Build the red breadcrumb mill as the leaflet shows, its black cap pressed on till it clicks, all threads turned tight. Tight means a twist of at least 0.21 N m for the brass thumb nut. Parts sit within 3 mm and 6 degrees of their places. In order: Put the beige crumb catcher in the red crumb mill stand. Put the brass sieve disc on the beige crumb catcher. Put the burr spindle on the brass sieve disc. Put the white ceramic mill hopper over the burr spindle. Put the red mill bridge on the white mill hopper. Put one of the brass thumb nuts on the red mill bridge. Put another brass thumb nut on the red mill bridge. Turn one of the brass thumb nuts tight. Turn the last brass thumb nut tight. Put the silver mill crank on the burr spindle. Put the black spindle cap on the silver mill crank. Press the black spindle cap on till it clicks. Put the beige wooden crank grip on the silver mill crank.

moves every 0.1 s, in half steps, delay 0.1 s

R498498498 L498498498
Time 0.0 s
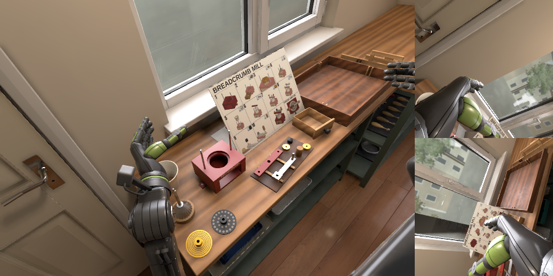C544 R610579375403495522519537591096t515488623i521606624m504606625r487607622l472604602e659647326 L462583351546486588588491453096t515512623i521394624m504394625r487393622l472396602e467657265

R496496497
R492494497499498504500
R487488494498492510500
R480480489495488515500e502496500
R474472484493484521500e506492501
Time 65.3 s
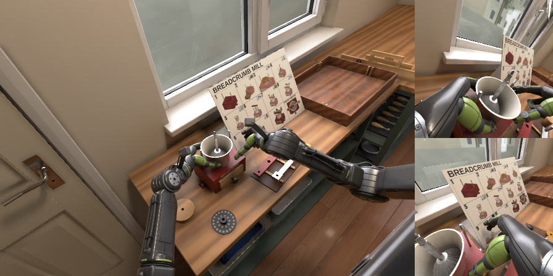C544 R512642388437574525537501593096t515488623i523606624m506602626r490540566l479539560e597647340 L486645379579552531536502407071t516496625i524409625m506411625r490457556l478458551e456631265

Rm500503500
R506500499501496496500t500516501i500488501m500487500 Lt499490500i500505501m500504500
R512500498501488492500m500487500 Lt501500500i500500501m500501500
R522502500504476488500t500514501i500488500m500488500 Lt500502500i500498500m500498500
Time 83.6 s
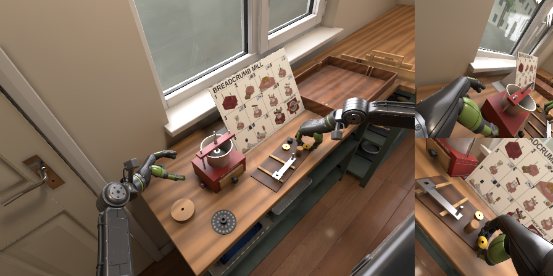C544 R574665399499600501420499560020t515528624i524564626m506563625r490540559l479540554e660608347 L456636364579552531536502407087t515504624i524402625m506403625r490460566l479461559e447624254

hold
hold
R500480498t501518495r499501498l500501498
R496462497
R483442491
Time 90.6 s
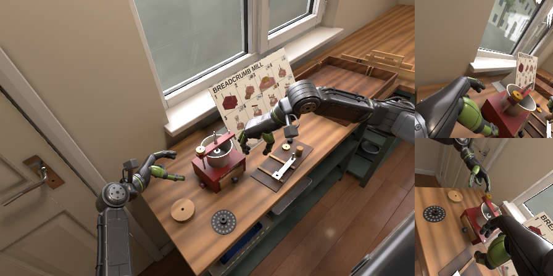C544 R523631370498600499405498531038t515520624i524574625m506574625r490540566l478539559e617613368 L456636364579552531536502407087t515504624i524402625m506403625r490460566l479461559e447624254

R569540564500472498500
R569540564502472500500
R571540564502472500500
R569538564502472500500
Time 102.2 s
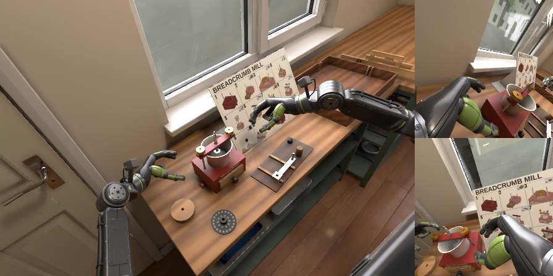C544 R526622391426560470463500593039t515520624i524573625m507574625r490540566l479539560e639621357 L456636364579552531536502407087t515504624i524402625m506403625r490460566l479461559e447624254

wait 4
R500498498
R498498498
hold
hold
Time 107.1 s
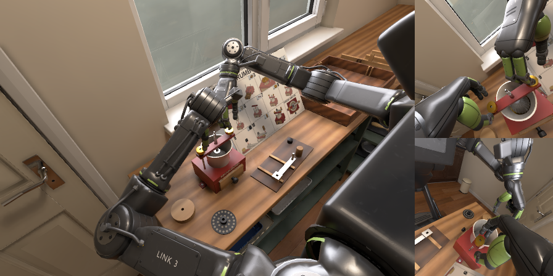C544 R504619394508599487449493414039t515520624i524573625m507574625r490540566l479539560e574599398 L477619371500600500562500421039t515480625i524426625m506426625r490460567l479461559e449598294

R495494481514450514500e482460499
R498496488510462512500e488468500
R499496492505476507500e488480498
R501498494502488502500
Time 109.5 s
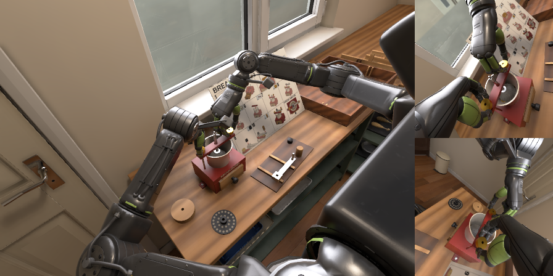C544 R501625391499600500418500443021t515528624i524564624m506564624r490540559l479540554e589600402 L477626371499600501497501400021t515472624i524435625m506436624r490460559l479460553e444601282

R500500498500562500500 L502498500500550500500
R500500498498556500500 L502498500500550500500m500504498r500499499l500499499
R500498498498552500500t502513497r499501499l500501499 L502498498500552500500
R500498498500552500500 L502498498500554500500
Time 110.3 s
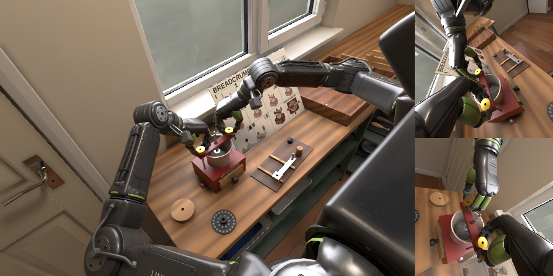C544 R501625390498600500403499523021t514528624i523564625m506564625r490542556l478542551e597598404 L477626371500600501423501437021t515471624i523435625m506436624r490458556l478458551e446601286

R500498498500566498500 L502498498500588502500
R500498498500576498500 L502498498500590502500
R500498498500578500500e443494491 L502496498500584502500
R500498498502550500500 L500496498500552500500
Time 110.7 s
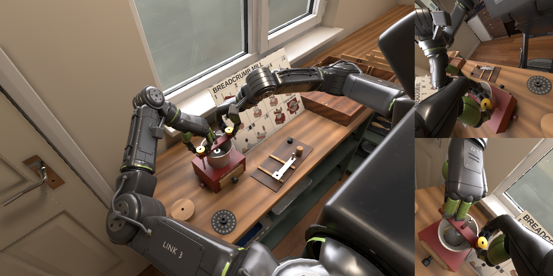C544 R501625390499600500427499569021t514528624i523564625m506564625r490543556l478542551e590599403 L477626371500600502400500496021t515471624i523435625m506436624r490458556l478458551e452598300

R502498498502518498500
R502498498500504498500 L503496496500502502500
hold
Rt502509498m500496498 Lt499491498i500504499r500499500
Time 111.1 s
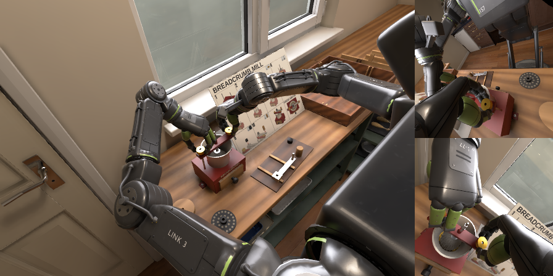C544 R501625390498600500438499579021t515528624i523564625m506565625r490543556l478542551e585598402 L477626371500600502401500512021t515471624i523435625m506436624r490458556l478458551e455595306

R500498498500498498500t501503500i500499500m500498500 Lt500497500i500501500m500501500
R500498498500490500500t500499500i500501500m500501500 L501498496500490500500t500501500i500499500m500499500r500501500
R500500498500454500500t500497500i500503500m500503500 L501500496500452500500t500503500i500496500m500497500r500501500e475510466
R502500498500416498500t500497500i500504500m500504500 L500500498500416500500t500503500i500495500m500496500
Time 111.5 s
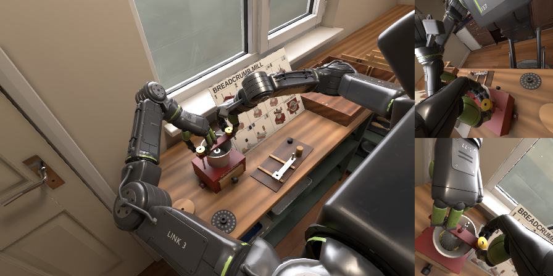C544 R501625390499600500432499573024t515526624i524565625m506566625r490543556l478542551e585598402 L477626371500600501400500504024t515473625i524434625m506435624r490458556l478458551e455596305

R502498498500400500500 L501500496500400500500i500497500
R502498498500396502500i500502500m500503500r500499502l500499501 L501498496500396500500t500502499m500498500r500500501l500501501
R502498500500400502500t500499500i500502500r500497503l501497503 L502498498502400498500m500498500r500502503l500500503
R502498502498400502500r500499505l500498504 L502500498502400498500t500501500m500498501r500501506l500501503
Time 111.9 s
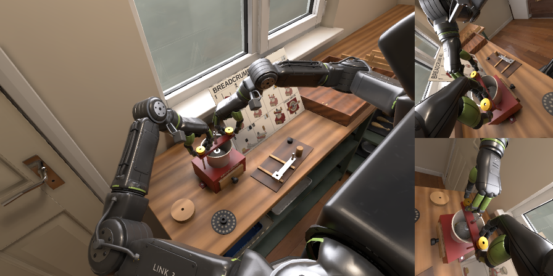C544 R501626390500600501400500509030t515524624i524568625m506569625r490542557l478541551e597598404 L477626371499600501424500435030t515476624i524430625m506432624r490459557l478459552e447600289

R500498500498402500500i500502500m500501500r500499504l501499506 L500500498500402498500i500499501r500501504l501503504
R500498498500402500500 L500498498500402498500r500500503l501502505
R500496498500400502500r500500502l501500504 L502498498500400498500m500499500r500500502
R502496498500398502500r500500502l500500502 L502496500502398500500r500500502l500499503
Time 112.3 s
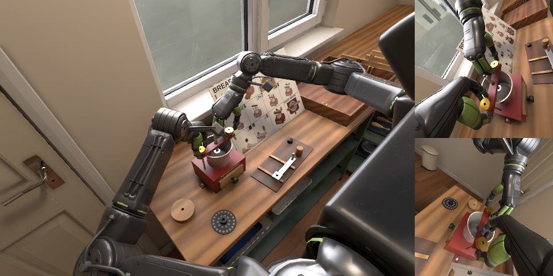C544 R501626391500600500420500439032t515523624i524570625m506571625r490541562l479540557e592598403 L477626371500600501488501401032t515477624i524429626m506430625r490460562l479461557e444600280

R502498498502396502500r500500502 L502496500502396500500r500500502l500500502
R502498498502398500500t500503500i500498500m500497500r500499503l500500501 L500496500500400500500t500496500i500505500m500503500r500500503
R502498498500432500500t500505500i500495501m500495500 L500496500500432500500t500494500i500507500m500511500
R500496498500478500500t501505499i500499500m500498499r500500501l501500500 Li500507499
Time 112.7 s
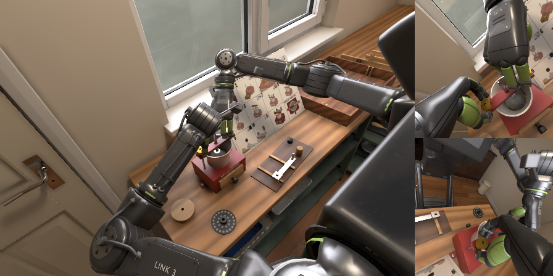C544 R501625390499600499483499402030t515525624i524570625m506569625r490540565l478539559e574595399 L477626371500600502557501418029t515475625i524432626m506431625r490460565l478461560e447601289

R502498498502502500500t501509498i500498499m500497499r500501498l501500498 L502498498498500502500t500500499i500507500m500505500
R502498498502508500500t501513496i499497498m500497498r500500497 L503500496498508502500t501496499i500503499m500500499
R502498498500530500500t501512497r500500497l501500497 L503500496500530500500t501490498i499504499m500502498r500500498l501500498
R501498496500558500500t501512497i500496500m500496499r500500497e552510519 L503500496500558500500t501485497i499506498m500505498r500500497
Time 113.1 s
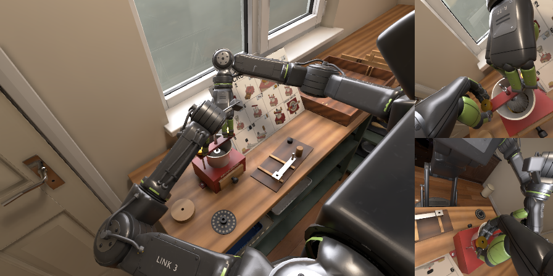C544 R501626391499600500481500402022t515529623i523566624m506566624r490540563l479540558e572594398 L477626371499600501557501418023t515474624i524436626m506436625r490460566l478461560e448601291

R501498494502578500500r500500497l500500498 L503498496500570500500t500489497i499505498m500504498r500500497l501499497
R501498496500586500500r500500497l500500498 L502498498500568500500t500489497i499507498m500505498r500500497
R501498496500584500500t502513497i499497499m500495499r500500497l500500498 L500498498500562500500t500490498i499507498m500505498r500500497l501500497
R501498496500580500500t503513497i499496499l500501498 L500498498500558500500t501491498r500500497l500500498
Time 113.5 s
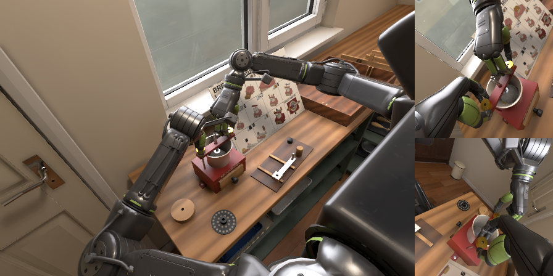C544 R501626391500600500430500429022t514529624i524565625m506566624r490540560l479540555e586597402 L477626371500600501510501401021t515472624i524436626m506437625r490460562l479460556e445601283

R501498496500572502500r500501498l500501498 L500498498500554500500r500500497l500500498
R500498498500564502500l500501498 L500498498500552500500i499506499m500504499r500499497l500500498
R500498498500558500500r499501498l500501498 L501498496500550500500
R498498498500552500500 L501498496500550500500i499506498r500499498l500499498
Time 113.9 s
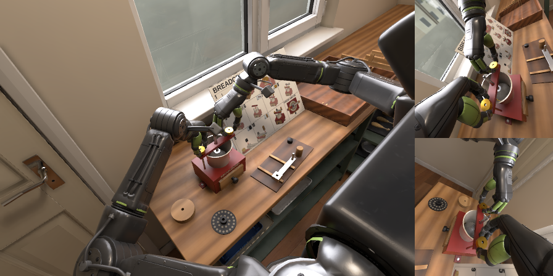C544 R502625391499600500404499473021t514529624i523565625m506566624r490541557l479541552e596598404 L477626371500600501470501405021t515473624i524436626m506437625r490460559l479460554e444600280

R499498496500550500500e508490503 L500498498500554500500
R500498498500550500500r500502499 L500498498500558500500
R500498498500552500500 L501498496500564500500t500490497r500499499l500499499
R500498498500554500500 L501498496500572502500
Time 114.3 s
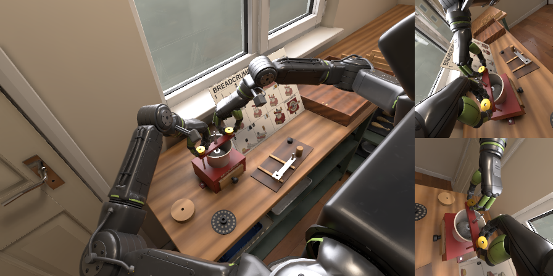C544 R502625391499600500401499511021t514529624i523565625m506565624r490542556l478541551e598596404 L477626371500600501434501425021t516473624i524436625m506437625r490459557l478459552e445601284

R498498498500560498500 L500498498500580502500
R498498498500566498500 L500496498500586500500r499499499
R498498498502574498500 L500496498500590500500
R500496498502580500500 L500496498502586502500
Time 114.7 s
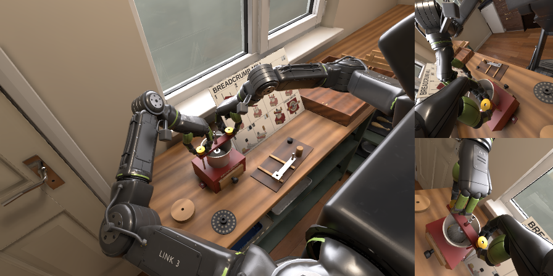C544 R502626390499600499416499554021t514529624i523565625m506565624r490543556l478541551e594596404 L478626371500600500403501477021t515472624i524436625m506437625r490458556l478459551e450599296

R500496498502558500500t504513496m499495498 L500496498502558502500
L500496498500524500500t499488497i499507498m500505498r500499500
R498496498500506498500 Lt499489497
Lt499491498i499506498m500504498
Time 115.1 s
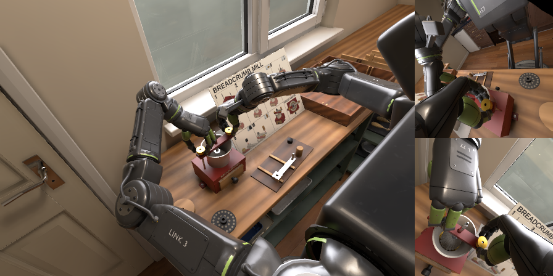C544 R502626390498600500438499579021t515529624i523565625m506565624r490543556l478541551e585597402 L478626371501600501401501512021t516472624i524436625m506437625r490457556l478459551e456595306

hold
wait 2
R500496500500496500500t502508498i500498499m500497499 L498496498502498500500t499494499i499504499m500502499
R500498500500488500500t500501500i500499500m500499500 L500496498502488500500t500499500i500501500m500501500e491496491
R500498498500454498500t500498500i500502500m500502500 L500498498500454502500t500502500i500499500m500499500
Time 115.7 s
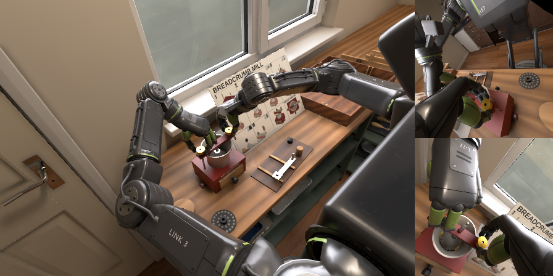C544 R502626390498600500438499579021t515529624i523565625m506565624r490543556l478541551e585597402 L478626371500600501401500511021t515472624i524435625m506436625r490457556l478459551e456596306

R500498498500418498500t500497500i500504500m500504500e557494511 L500498498500418500500t500504500i500496500m500496500
R502500500500402500500 L501500496500402498500t500505500i500495500m500495500
R502498500500400500500i500501500 L501500496500400498500
R502498498500404500500t500498500i500500501r500499502l500499501e524492504 L503498496500404500500t500501500m500497500r500502503l500501501
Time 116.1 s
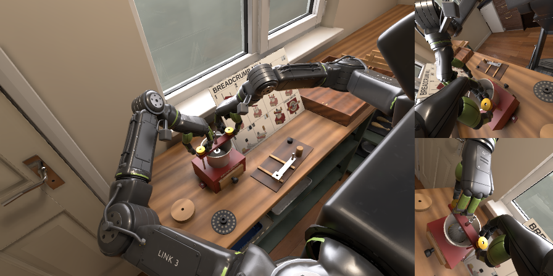C544 R501626390500600500407500537028t515525624i524569625m506569624r490543556l478541551e595596404 L477626371499600501408500460029t515476624i524432625m506433625r490457556l478459551e449599293

R502498500500406502500i500501500r500499504l500499503 L503498496502406500500m500498500r500501503l501502506
R502498502498404502500i500502500m501501500 L502500498502404498500i499499500r500502507
R500498500498402500500t500499500r500499506l501499506 L502500498500402498500m500499500l500501503e495506479
R500498498500402500500m501501501 L500498498500402498500r500500503l500500502
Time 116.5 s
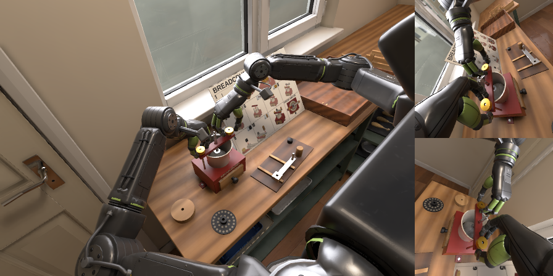C544 R502626390500600500406500466031t515524624i524570625m506570624r490542559l478540554e596595404 L477626371499600501458500409033t515478624i524430626m506430625r490459560l479461556e444600281

R500498498502398502500m500501501r500500503 L500496500500398498500r500500502l500500502
R502498498500396502500r500500502l500500502e412480482 L502498500500396500500r500500502
R502496498500396500500m500499500r500499503 L502496500502396500500t500499500i500502500m500501500r500501502l501500502
R502496498502426500500t500510501i500490501m500489500 L500496498502426500500t500489500i500506500m500510500
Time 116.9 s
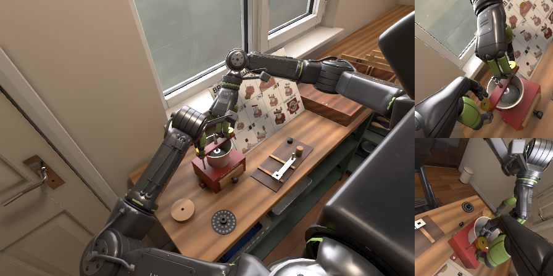C544 R501626390499600500455499411032t515523624i524570625m506571625r490541564l479540558e581594401 L477626371500600501532500405033t515478624i523429626m506429625r490459565l478461558e446601285

Rt500503500i500499500m500498499r500500501 L500496498500470502500r500500501
Rt500504500i500497500m500495500 L502498498498496502500t500495500i500506500m500505500
R502498498500504500500t500503499i500497499m500498499 L502498498498504500500t500502500i500506500m500500499
R500498498500526500500t501509498i500493499m500494499r500500499l501500499 L502500498500524500500t501493498i500503499m500504498r500500499l500500499
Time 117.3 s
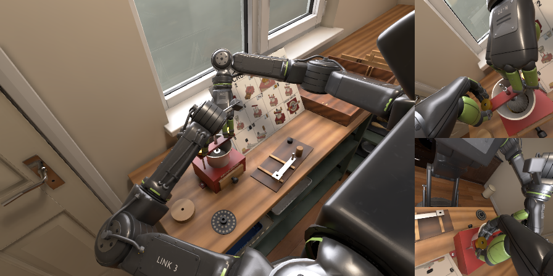C544 R501625390499600500486500401025t515526625i524567625m506566625r490540566l478540559e572592398 L477626371500600501560501420022t515473625i524434626m506436626r490460566l479461560e448601292

R500500498500554500500t501515496i499492498m499493497r500500497l501500497e550506518 L502500498500554500500t501487496i499505498m500507497r500500497l500500497
R502500498500576500500t501517495i499493498m499492497 L502498498500568500500t501484496i499505498m500507498
R502498498500584500500r500500497 L502498498500568500500t501487496r500500497l501499497
R502498498500584502500t502515496r500500497l500500498 L502498498500564500500t500489497m500506498r500500497l501499498
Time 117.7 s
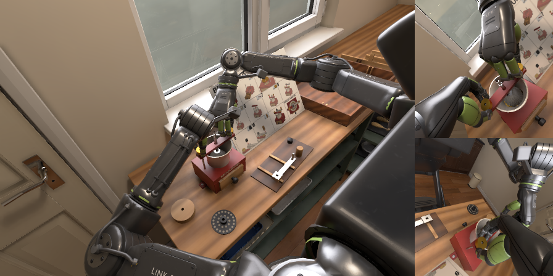C544 R501626390500600500452500412021t514528624i524563625m506564625r490540563l479540557e582593402 L477626371500600501531501405021t515472624i524435626m506436625r490460564l479461557e446601285

R502498498500582502500t503515496l500500498 L502498498500560500500l501499498
R502498498500574500500r500500497l500501498 L502498498500554500500r500500497l500500498
R500498498500564500500 L502498498500550500500l500500498
R500498498500558500500t504515496i498493498r500501497l500501498 L502498498500550500500r500499497l500500498
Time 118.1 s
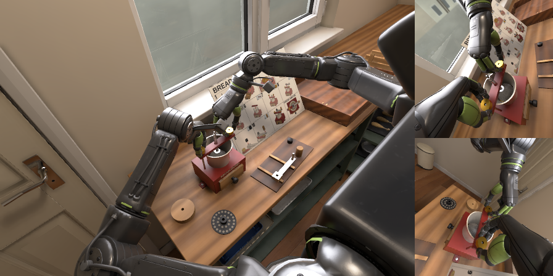C544 R501626391499600500411499455020t514528624i524563625m506564625r490540560l479540554e595594404 L477626371500600501486501401021t515472624i524435626m506436625r490460561l479460555e444601280

R502498498500554500500 L502498498500552500500
R502498498500552500500e510490502 L502498498500554500500r500499498l500499498
R500498498500550500500r499501498l500501498 L502498498500556500500
R500498498498552500500 L503496496500562502500
